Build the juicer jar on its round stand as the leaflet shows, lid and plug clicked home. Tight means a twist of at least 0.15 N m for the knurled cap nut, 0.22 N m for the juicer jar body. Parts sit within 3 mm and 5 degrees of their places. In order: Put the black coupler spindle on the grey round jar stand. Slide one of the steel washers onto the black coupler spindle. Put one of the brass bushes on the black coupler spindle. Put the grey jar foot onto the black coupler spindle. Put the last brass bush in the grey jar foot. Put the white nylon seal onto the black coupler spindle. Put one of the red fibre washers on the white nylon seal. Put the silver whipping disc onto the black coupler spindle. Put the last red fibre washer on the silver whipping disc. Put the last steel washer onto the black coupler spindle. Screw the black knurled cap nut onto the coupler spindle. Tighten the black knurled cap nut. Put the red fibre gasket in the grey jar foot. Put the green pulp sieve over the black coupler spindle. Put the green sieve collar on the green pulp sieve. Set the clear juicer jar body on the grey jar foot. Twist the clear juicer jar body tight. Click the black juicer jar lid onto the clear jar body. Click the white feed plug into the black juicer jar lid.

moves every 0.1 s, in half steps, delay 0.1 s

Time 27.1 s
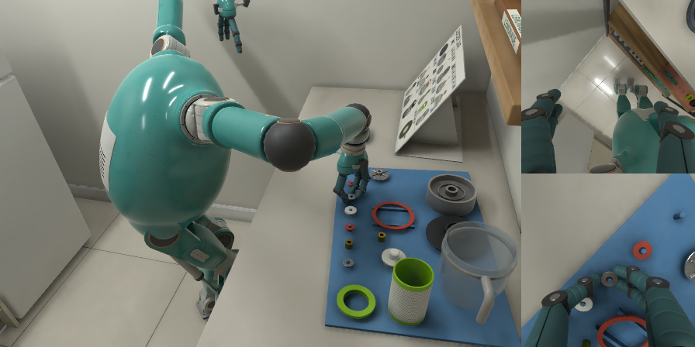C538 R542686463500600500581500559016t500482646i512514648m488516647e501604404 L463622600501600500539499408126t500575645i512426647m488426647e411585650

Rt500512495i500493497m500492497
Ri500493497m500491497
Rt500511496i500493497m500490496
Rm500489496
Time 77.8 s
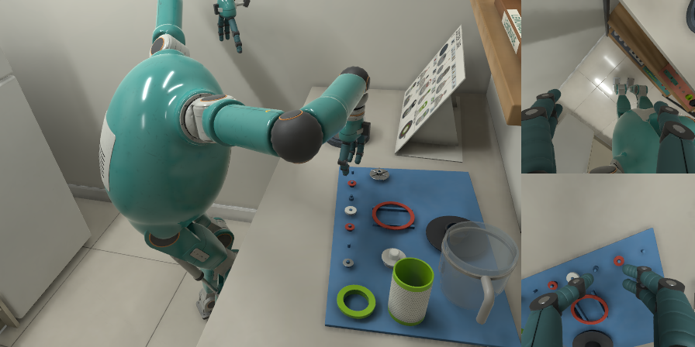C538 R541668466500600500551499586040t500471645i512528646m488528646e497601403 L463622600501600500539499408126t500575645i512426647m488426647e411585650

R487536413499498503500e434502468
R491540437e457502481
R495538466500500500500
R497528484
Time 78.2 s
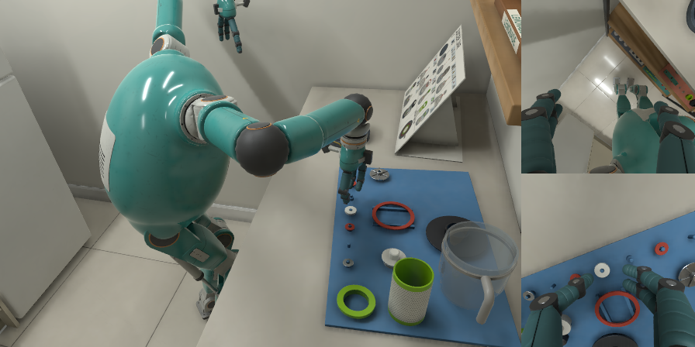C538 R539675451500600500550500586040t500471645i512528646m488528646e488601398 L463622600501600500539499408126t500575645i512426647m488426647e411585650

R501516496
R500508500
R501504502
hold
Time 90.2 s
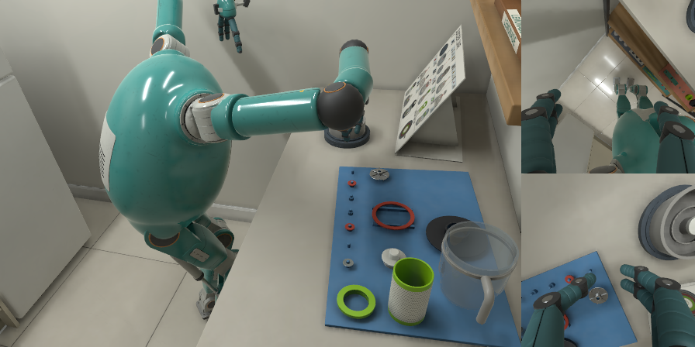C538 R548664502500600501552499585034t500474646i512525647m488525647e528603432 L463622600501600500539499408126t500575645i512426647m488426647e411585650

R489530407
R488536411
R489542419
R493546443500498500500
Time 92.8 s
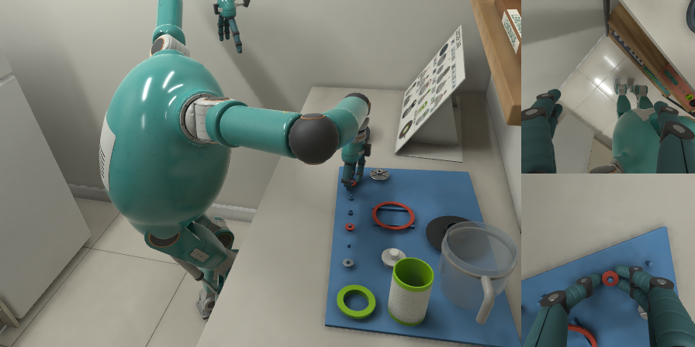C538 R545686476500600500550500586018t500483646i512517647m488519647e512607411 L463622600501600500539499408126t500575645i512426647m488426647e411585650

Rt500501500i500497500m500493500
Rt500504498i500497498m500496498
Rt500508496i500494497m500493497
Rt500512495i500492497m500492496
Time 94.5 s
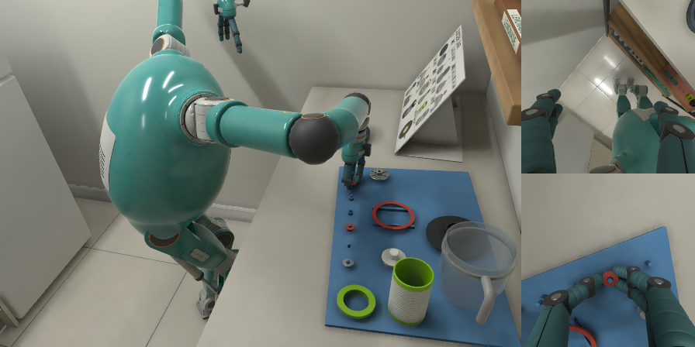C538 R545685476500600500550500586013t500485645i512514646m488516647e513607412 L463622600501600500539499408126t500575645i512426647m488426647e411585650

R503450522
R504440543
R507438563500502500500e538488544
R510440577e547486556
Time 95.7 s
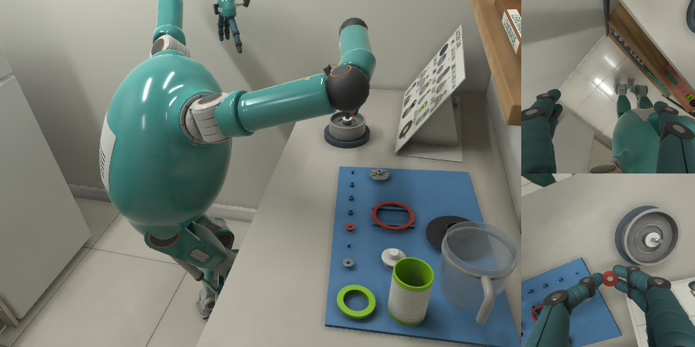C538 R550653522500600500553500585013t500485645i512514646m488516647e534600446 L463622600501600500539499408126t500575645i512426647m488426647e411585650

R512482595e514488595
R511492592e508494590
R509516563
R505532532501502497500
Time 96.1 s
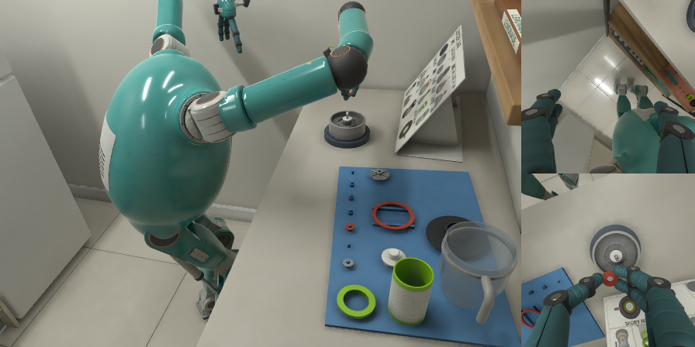C538 R552650542499600500553501585013t500485645i512514646m488516647e537598467 L463622600501600500539499408126t500575645i512426647m488426647e411585650

R501528510
R501516502
R500508500
hold
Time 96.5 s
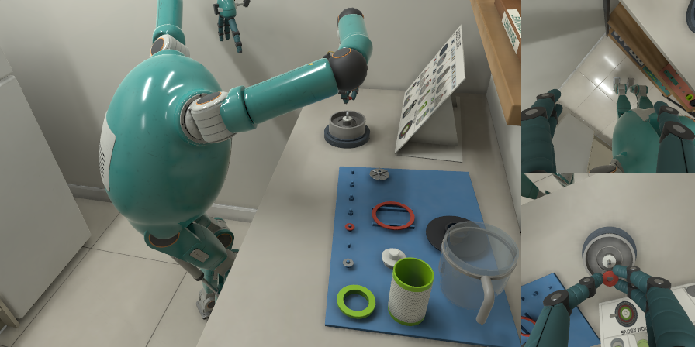C538 R553655545500600500554500584013t500485645i512514646m488516647e538601471 L463622600501600500539499408126t500575645i512426647m488426647e411585650

hold
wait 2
R498516501
R498534501
R498544501
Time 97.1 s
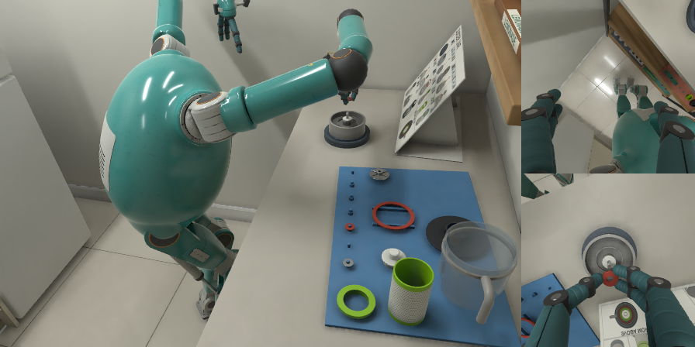C538 R553657545500600500553500584013t500485645i512514646m488516647e538602471 L463622600501600500539499408126t500575645i512426647m488426647e411585650

R498542501
R500530500
R502516499
hold
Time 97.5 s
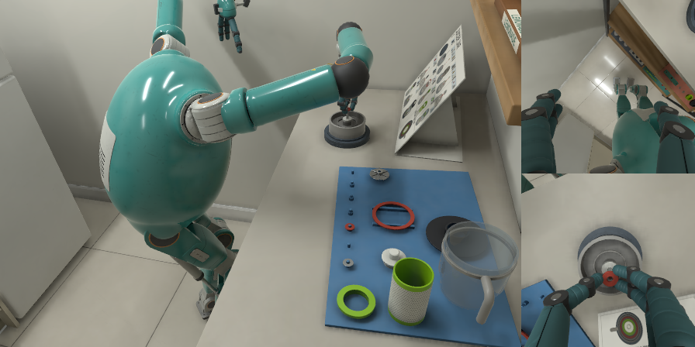C538 R552665545500600500554500584013t500485645i512514646m488516647e539606471 L463622600501600500539499408126t500575645i512426647m488426647e411585650

R501502497
hold
hold
hold
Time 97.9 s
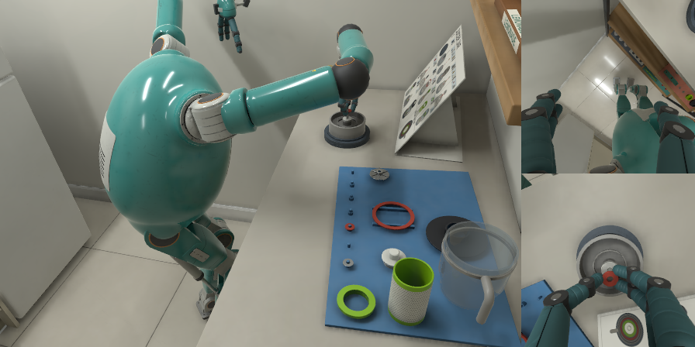C538 R553666544500600500553500584013t500485645i512514646m488516647e539606470 L463622600501600500539499408126t500575645i512426647m488426647e411585650

hold
R502502499
R502508499
R500516500
R498520501
R498522501
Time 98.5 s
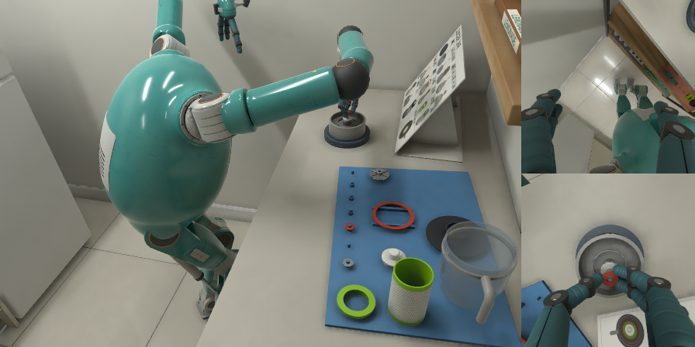C538 R553668544500600500554500584013t500485645i512514646m488516647e539608470 L463622600501600500539499408126t500575645i512426647m488426647e411585650

R500514500
hold
hold
hold
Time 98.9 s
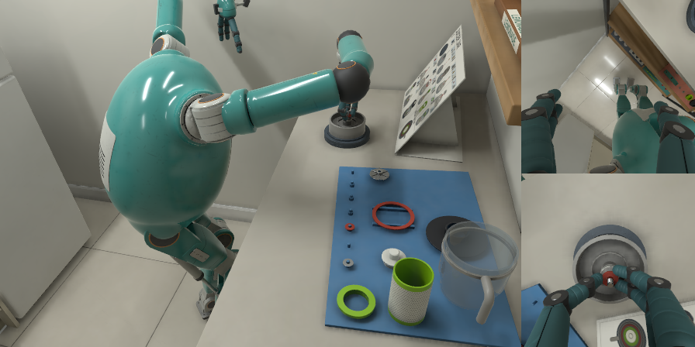C538 R553670545500600500554500584013t500485645i512514646m488516646e540608470 L463622600501600500539499408126t500575645i512426647m488426647e411585650

Rt500508497i500494498m500494498
Rt500503499i500498499m500498499
Rt500499500i500501500m500501500
Rt500498500i500502500m500502500
R500502500t500497500i500503500m500503500
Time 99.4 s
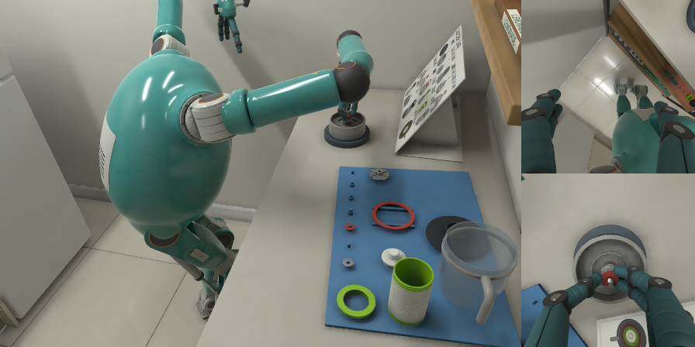C538 R553670545500600500554500584016t500484646i512515646m488517647e540608470 L463622600501600500539499408126t500575645i512426647m488426647e411585650

Rt500496500i500504500m500504500
Rt500493500i500508500m500507500
Rm500504500
Ri500504500
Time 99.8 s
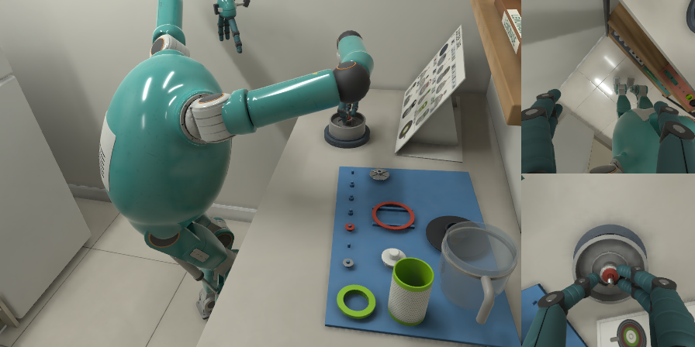C538 R553671544500600500554500584027t500478646i512521646m488522647e540609470 L463622600501600500539499408126t500575645i512426647m488426647e411585650

hold
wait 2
R500488500e497484503
R500474500e496480499
R500462500
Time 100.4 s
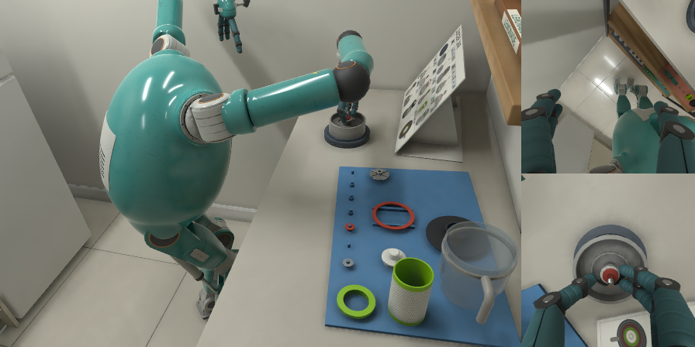C538 R553670544500600500554500584031t500475646i512523646m488523647e539607471 L463622600501600500539499408126t500575645i512426647m488426647e411585650

R500462500
R503468501
R502478499
R500488500
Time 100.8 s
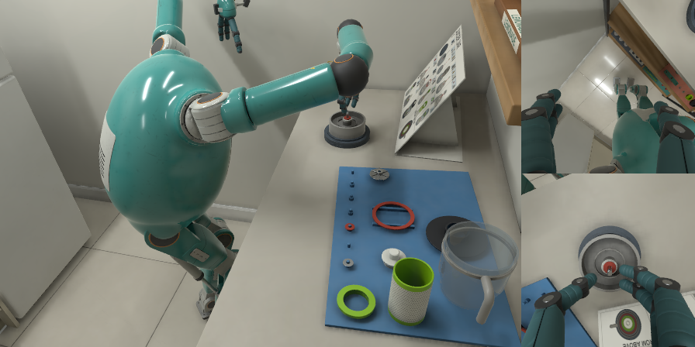C538 R553662545500600500553500584031t500475646i512523646m488523647e539604471 L463622600501600500539499408126t500575645i512426647m488426647e411585650

hold
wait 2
Rt500497501i500502501m500503501
Rt500485504i500514504m500515504
Rt500468504i500530504m500532504
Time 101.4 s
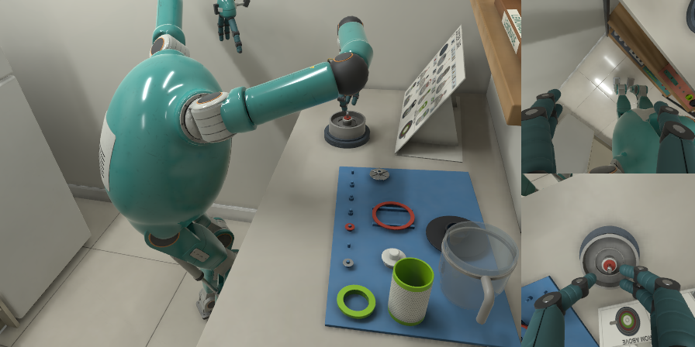C538 R553661545500600500554500584034t500474646i512525647m488525647e538603471 L463622600501600500539499408126t500575645i512426647m488426647e411585650

Rt500461500i500543500m500538500
Rt500467496m500535496
Rt500481496i500522495
Rt500489497
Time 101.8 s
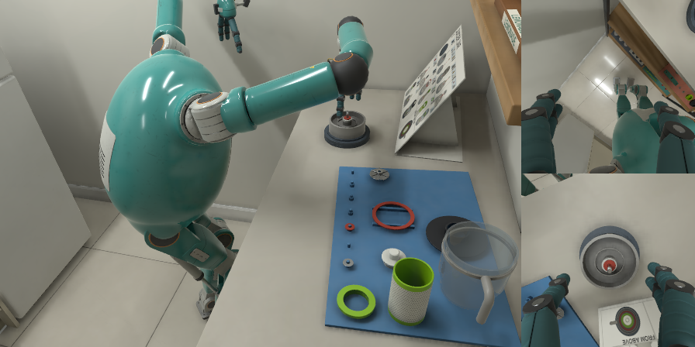C538 R553661545500600500554500584123t500430647i512569648m488570648e538603471 L463622600501600500539499408126t500575645i512426647m488426647e411585650

hold
hold
Rt500499500
R500498500t500509500i500491500m500492499
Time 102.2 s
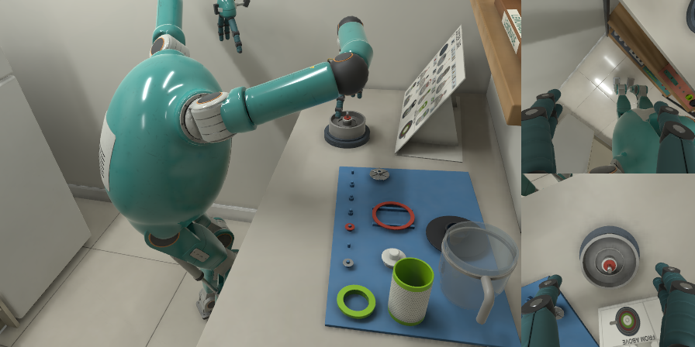C538 R553661545500600500553500584126t500424645i512574646m488573647e538603471 L463622600501600500539499408126t500575645i512426647m488426647e411585650

R500494500t500513500i500487500m500489499
R500486500i500488500m500489499
R500480500t500508500i500489500m500489500
R502476495t500507500i500488500m500487500
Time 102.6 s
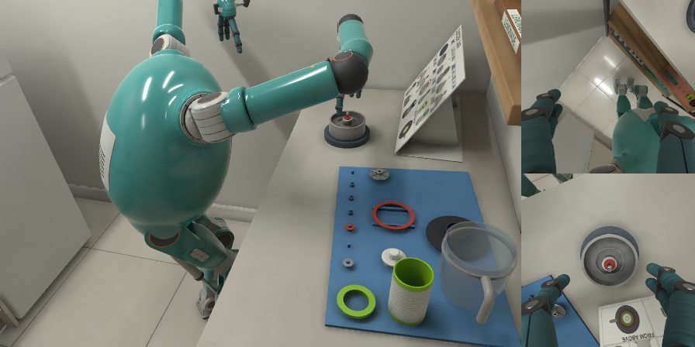C538 R553658545500600500553500585104t500438646i512559647m488559646e538602471 L463622600501600500539499408126t500575645i512426647m488426647e411585650

R503476484t500506500i500488500m500487500
R505480473t500506500i500488499m500488499
R508488461t500507499i500488493m500488492
R509496452501498502500t500508499i500488488m500487487
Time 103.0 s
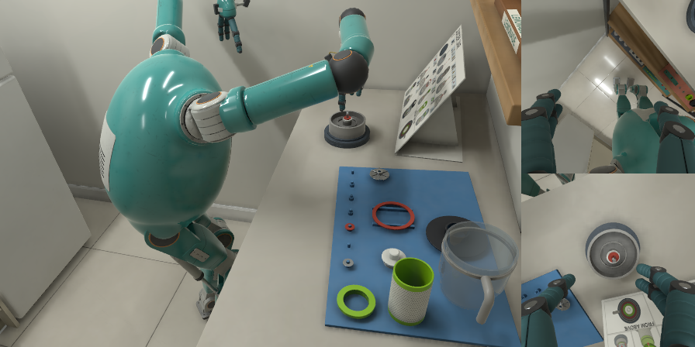C538 R554654540501600500554499584083t500445646i512545646m488545646e538601468 L463622600501600500539499408126t500575645i512426647m488426647e411585650

R510502450t500509499i500488486m500488486e495496455
R510506450t500510496i500489491m500489492
R511508452t500510492i500489496m500489497
R511510452t500510488m500494499
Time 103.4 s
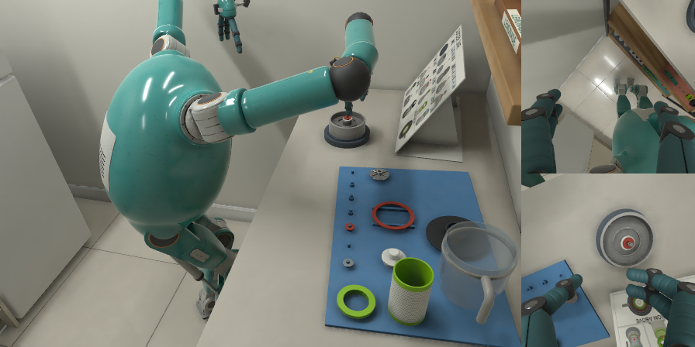C538 R556655528500600501553499585051t500459641i512528631m488527631e536601455 L463622600501600500539499408126t500575645i512426647m488426647e411585650

R510512450498498501500t500511488i500495499m500495499
R508512451t500510492
R509514452t500508497
R511516452t500506499
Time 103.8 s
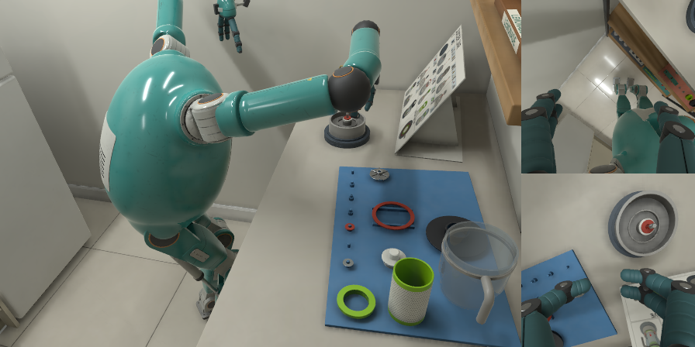C538 R559657517500600500552500585034t500472629i512523631m488523630e534602446 L463622600501600500539499408126t500575645i512426647m488426647e411585650

R509516452t500498502
R510518454t500503500
R510518454
R510520454500498500500e484500467
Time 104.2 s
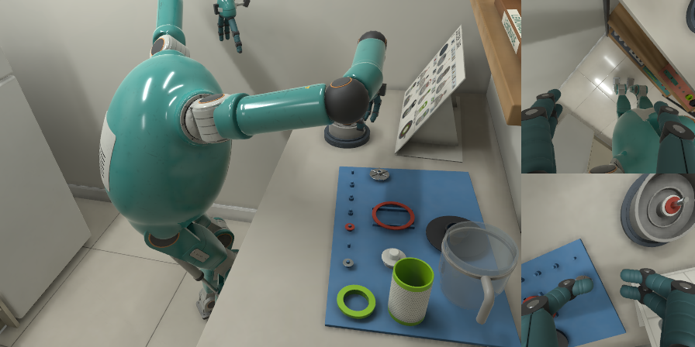C538 R560661508500600500552500585032t500474630i512523631m488523630e532604440 L463622600501600500539499408126t500575645i512426647m488426647e411585650

R510520454
R510522454
R510524454
R508524457
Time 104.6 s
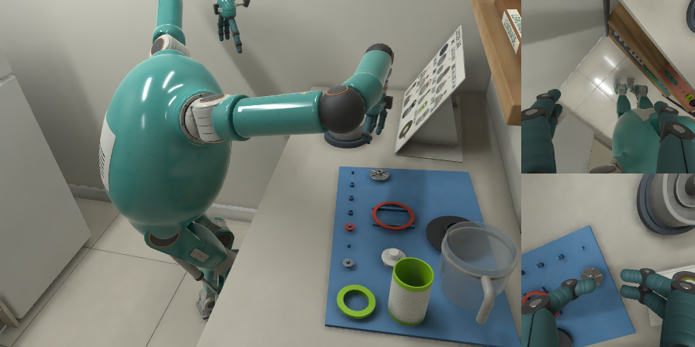C538 R563666497500600500551500586029t500476629i512523631m488523630e528605431 L463622600501600500539499408126t500575645i512426647m488426647e411585650

R508526457
R509528459
R508530461500498500500
R506530468
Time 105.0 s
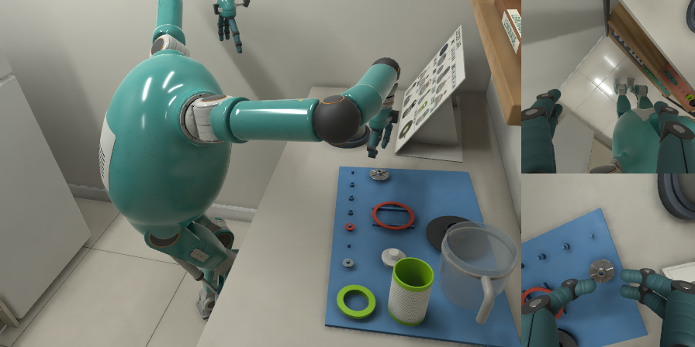C538 R565671489500600500551500586029t500476629i512523631m488522630e525606426 L463622600501600500539499408126t500575645i512426647m488426647e411585650

R503530478
R502526487
R502520493
R501516497
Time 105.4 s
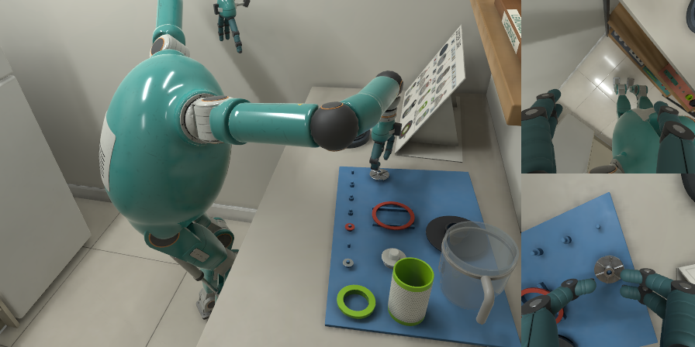C538 R565677485500600500551500586029t500476629i512523631m488522630e524608423 L463622600501600500539499408126t500575645i512426647m488426647e411585650

R500514500
R501510502
R501506502
R500502500
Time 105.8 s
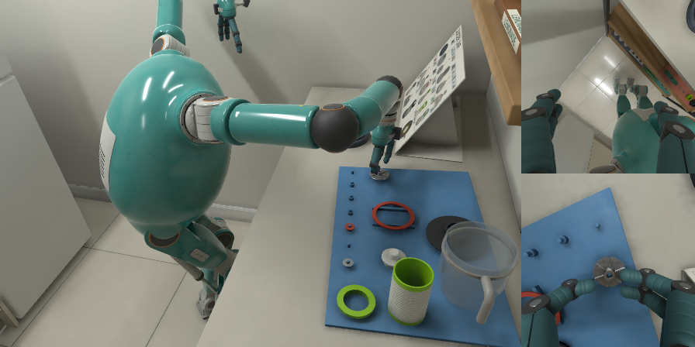C538 R566680485500600500551500586029t500476629i512523631m488522630e524609423 L463622600501600500539499408126t500575645i512426647m488426647e411585650

hold
hold
R503514501
R503526501
R501528502
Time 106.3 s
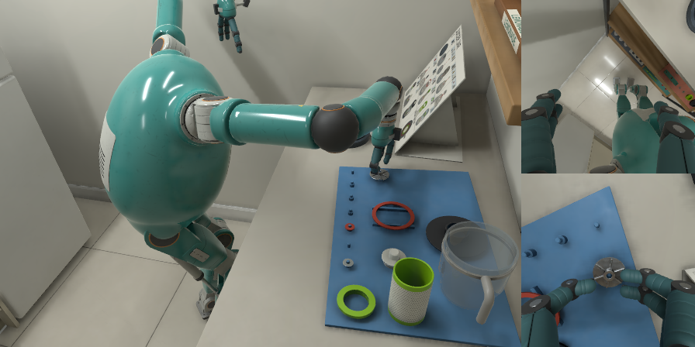C538 R566681485500600500551500586029t500476629i512523631m488522630e524610423 L463622600501600500539499408126t500575645i512426647m488426647e411585650

R500522500
R500514500
hold
hold
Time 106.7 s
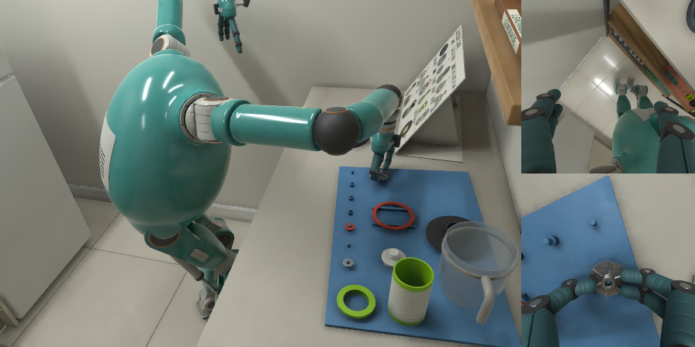C538 R566686485500600500551500586029t500476629i512523630m488522630e525611424 L463622600501600500539499408126t500575645i512426647m488426647e411585650

Rt500503500i500496500m500496500
Rt500504500i500495500m500495500
Rt500504500
Rt500503500i500495500m500495500
